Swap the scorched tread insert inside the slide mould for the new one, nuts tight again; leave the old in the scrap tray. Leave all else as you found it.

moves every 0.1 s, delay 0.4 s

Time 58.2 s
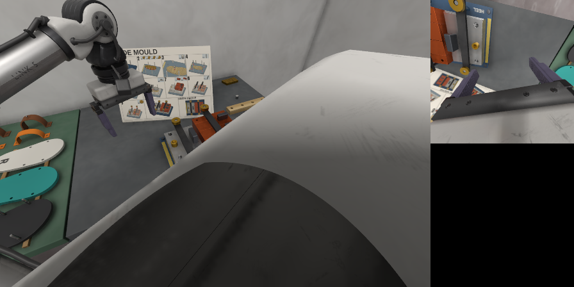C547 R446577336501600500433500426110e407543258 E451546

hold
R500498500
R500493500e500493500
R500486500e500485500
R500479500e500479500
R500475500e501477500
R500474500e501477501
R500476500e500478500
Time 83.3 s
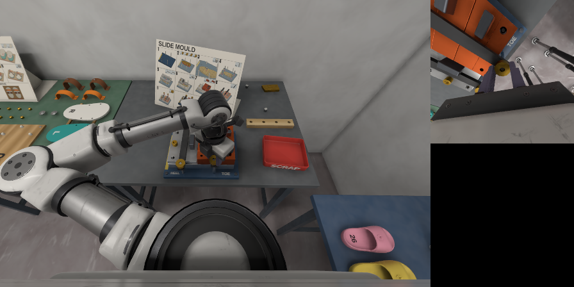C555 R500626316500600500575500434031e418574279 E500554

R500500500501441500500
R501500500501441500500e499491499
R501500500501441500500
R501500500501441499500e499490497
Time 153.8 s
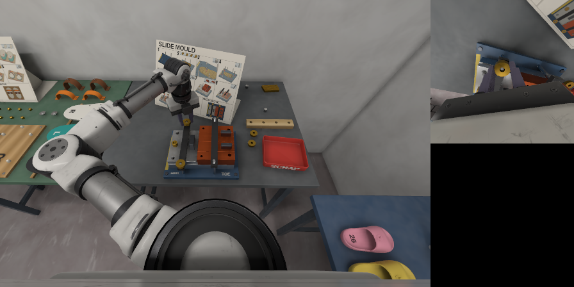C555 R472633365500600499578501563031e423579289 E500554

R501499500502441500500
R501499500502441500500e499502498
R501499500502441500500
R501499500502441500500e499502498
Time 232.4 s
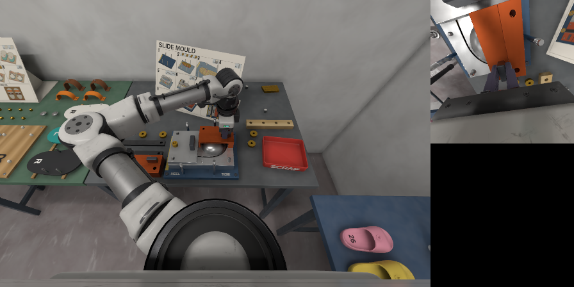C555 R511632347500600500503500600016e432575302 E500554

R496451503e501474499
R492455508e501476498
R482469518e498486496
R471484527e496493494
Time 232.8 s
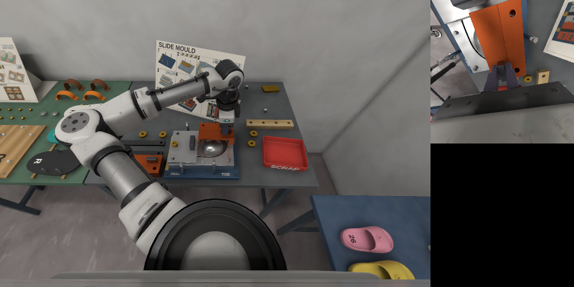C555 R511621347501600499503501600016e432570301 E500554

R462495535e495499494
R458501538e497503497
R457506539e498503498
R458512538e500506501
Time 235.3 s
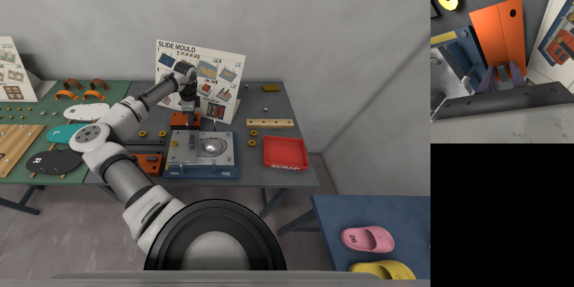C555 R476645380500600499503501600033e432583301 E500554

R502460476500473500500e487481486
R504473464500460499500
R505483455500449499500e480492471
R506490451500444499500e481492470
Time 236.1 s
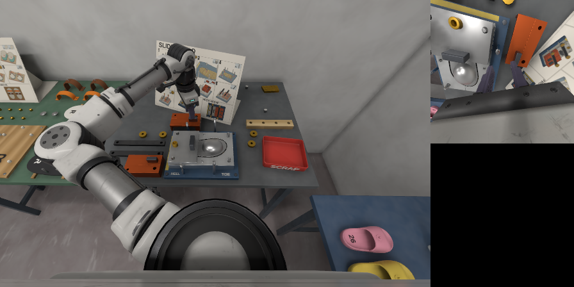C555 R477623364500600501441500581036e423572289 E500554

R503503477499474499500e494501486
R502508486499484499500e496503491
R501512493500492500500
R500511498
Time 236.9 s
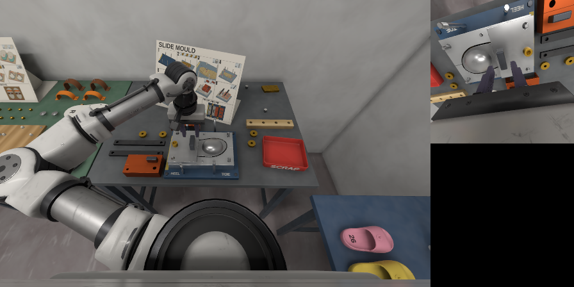C555 R480624340500600500400500502036e416572275 E500554

hold
R500508500
R501516500
R501522500
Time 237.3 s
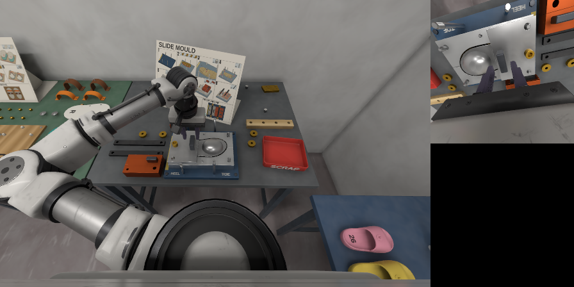C555 R480626340500600500400500503036e416573275 E500554

R501523500500501500500
R500518500
R500512500
R500506500
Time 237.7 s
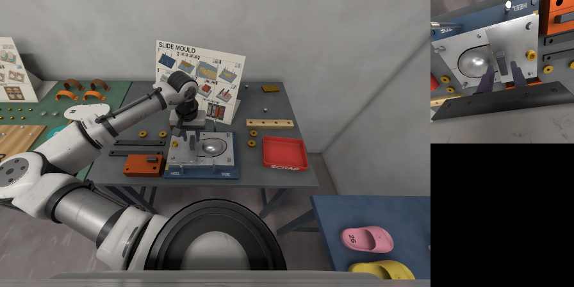C555 R480632340500600500400500503036e416576276 E500554

hold
hold
R499500500500500500464
hold
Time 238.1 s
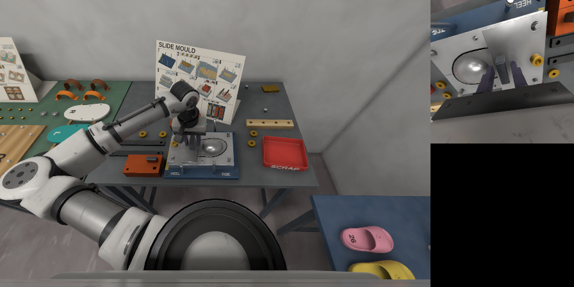C555 R480637340500600500400500504036e416579276 E500554

R500500500
hold
hold
hold
hold
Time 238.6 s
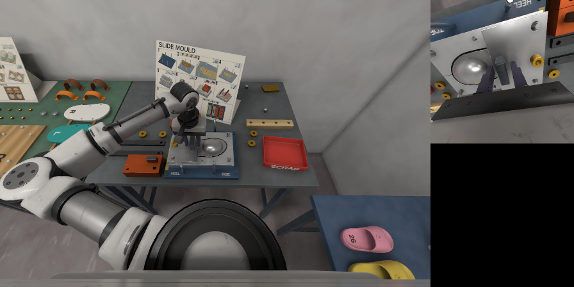C555 R480637340500600500400500504036e416579275 E500554

hold
R500492500e501492502
R500482500
R500468501
R498457501
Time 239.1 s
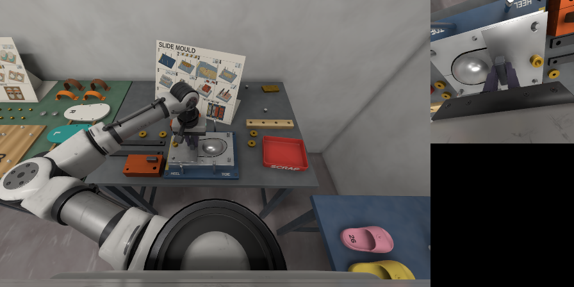C555 R480637340500600500400500503018e416579275 E500554

R490458506
R480467512e499484496
R467482520e498490494
R456494526e498499495
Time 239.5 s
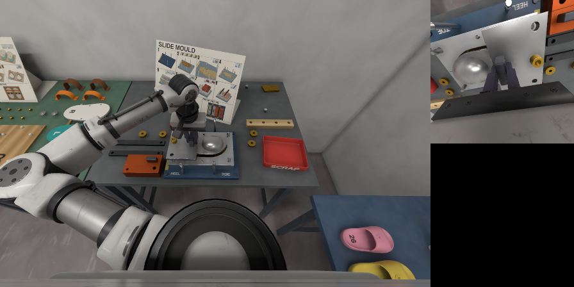C555 R480627340500600500400500504018e416573276 E500554

R450500530e499503498
R449502531500499500500e501503503
R450502531e502501505
R450501530e503499507
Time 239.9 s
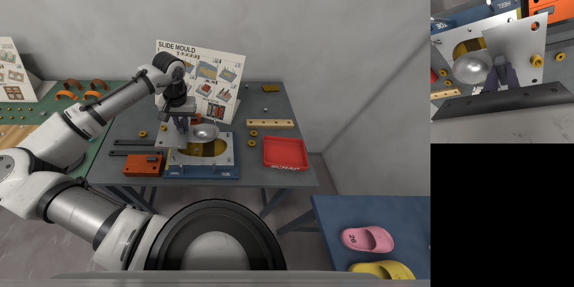C555 R467620348500600500400500504018e416570274 E500554

R450501530e505499512
R449500531e507499516
R450501531e509501519
R450501531e512499524
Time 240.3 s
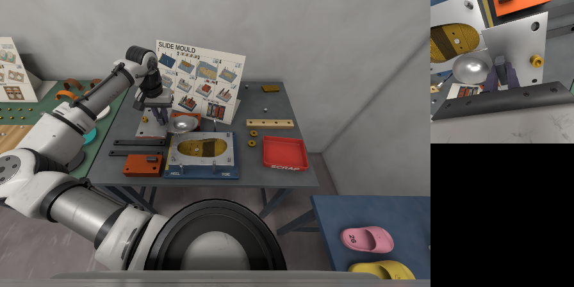C555 R447622361500600499400500503018e416571276 E500554

R451504530e515500528
R452508529e518504531
R459520525e519509530
R469532519e519514528
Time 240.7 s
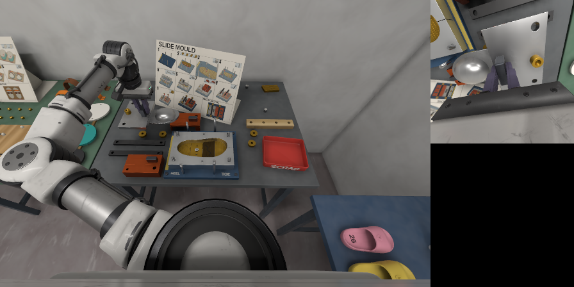C555 R426624374501600499400501503018e420572284 E500554

R482538511e514519518
R493534505e507516508
R499525501e503513503
R501517500e502510502
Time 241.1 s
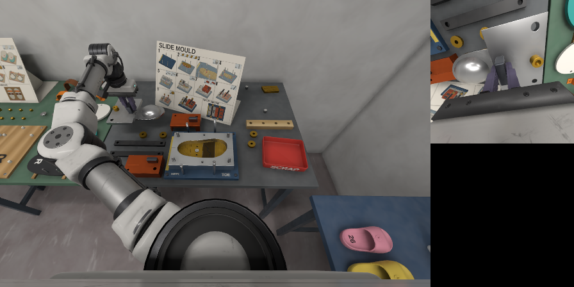C555 R409634385501600499400501503018e428576297 E500554

R501509500e501506501
R501510499500500500517e501504502
Re500500500
R501501500
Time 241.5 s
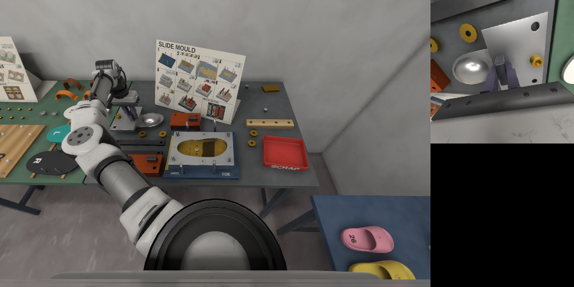C555 R407647386500600500400500503018e431582299 E500554

hold
R500502500
hold
hold
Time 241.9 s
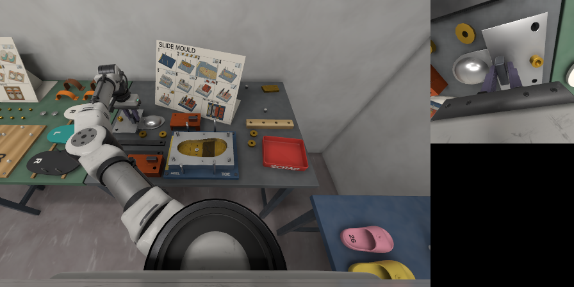C555 R407649387500600500400500503035e431583299 E500554

hold
R500490500
R501478499500500500514
R503470497500502500500
R507470494500504500500
R518479486500511500500
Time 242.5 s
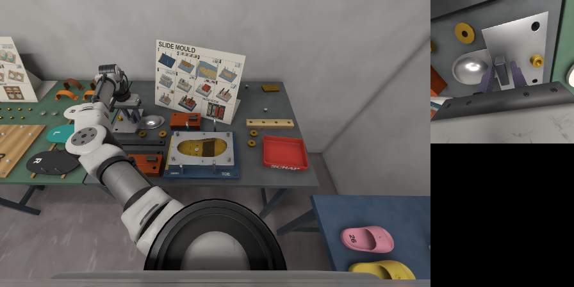C555 R407649386500600500400500503035e431582299 E500554

R531489477500517500500e478494468
R542495468500523500500e476497461
R548496463499527499500e480498462
R551497461499529499500e483500466
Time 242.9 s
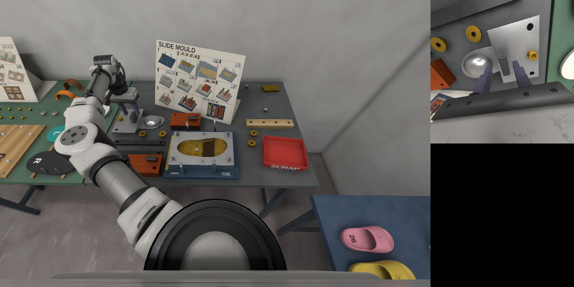C555 R409638385500600500400500507049e426578294 E500554

R552496462499529499500e487498470
R552498461499529499500
R552494462499530499500
R552496461499530499500
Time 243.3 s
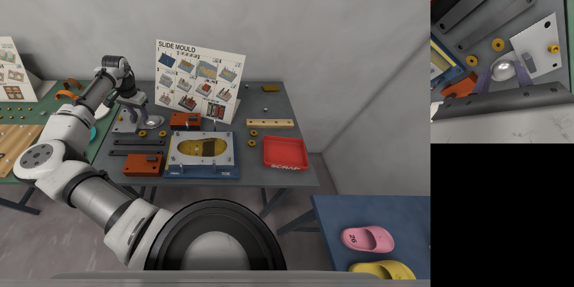C555 R427636371500600500409500541049e417577279 E500554

R552496461499529499500e496497487
R551497462499529499500
R551496462499529500500
R551496463499528499500
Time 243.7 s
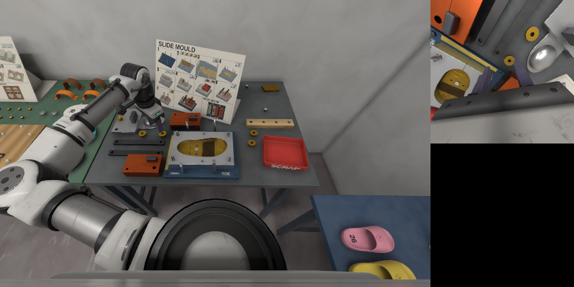C555 R448633355499600500433499574049e414576269 E500554

R549496464499527499500e500498502
R542497469499524499500e502496507
R534498475500520500500
R524504483500513499500
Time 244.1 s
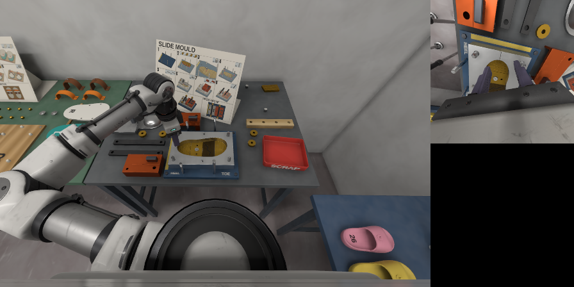C555 R468631339499600500468499595049e413576267 E500554

R515509490499508499500
R507512495
R502510499
R500507500
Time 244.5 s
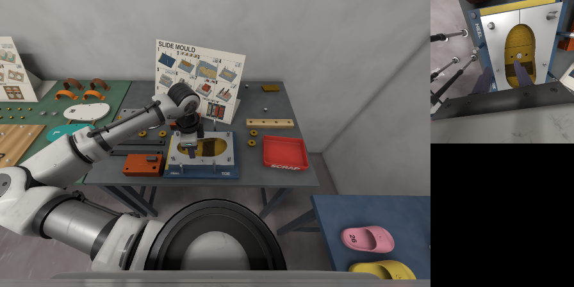C555 R484629326499600501500499600049e414575269 E500554

R500504500
R500502500
hold
hold
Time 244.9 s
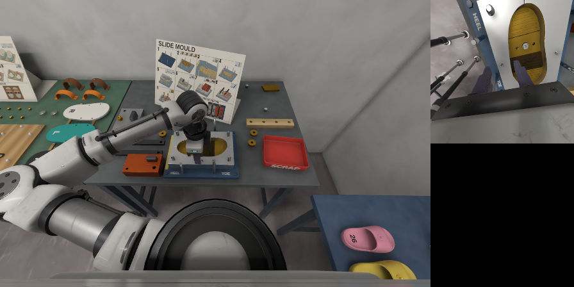C555 R486634324500600500504500600049e414577270 E500554

hold
R500508500
R500516501
R500522501
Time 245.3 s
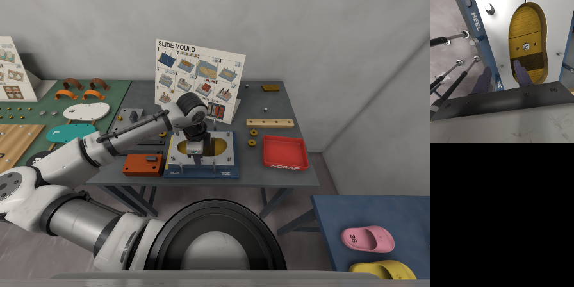C555 R486634324500600500504500600049e414577270 E500554

R500522500
R501518500
R500512500
R500506500
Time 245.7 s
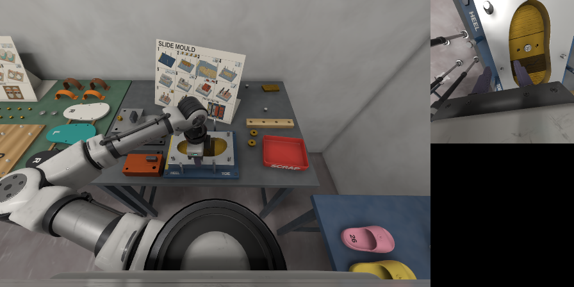C555 R486639325500600500504500600049e414579270 E500554

hold
R500500500
R500500500501500500460
R500500500500500500460
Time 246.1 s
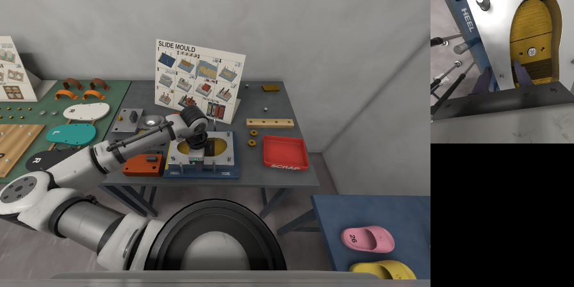C555 R486646325500600499504501600049e414584270 E500554

R500500500500500500460
hold
R500500500500500500460
hold
hold
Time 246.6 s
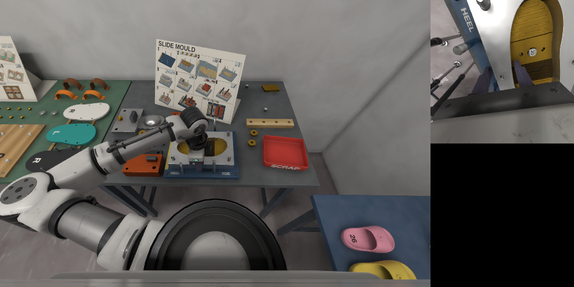C555 R487646325500600500504500600048e414584270 E500554

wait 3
R500492499e500493500
R500482499e499487500
R500467500
R500457500
R500446500
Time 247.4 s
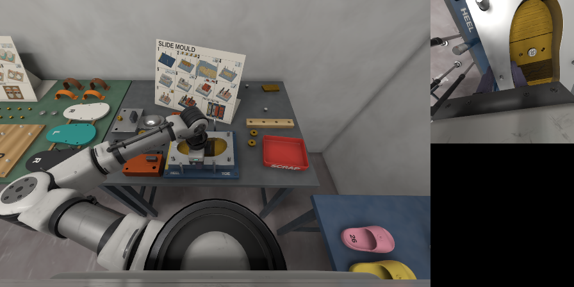C555 R487646325500600500504500600037e414583269 E500554

R499446500
R493457502e499479496
R484472505e497487490
R467487509e494497479
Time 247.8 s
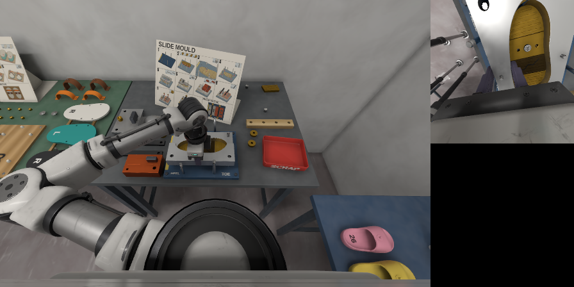C555 R486634324500600499504501600037e414576270 E500554

R454497512e493501472
R445502513e493505470
R442502514e495505474
R442502514e496505478
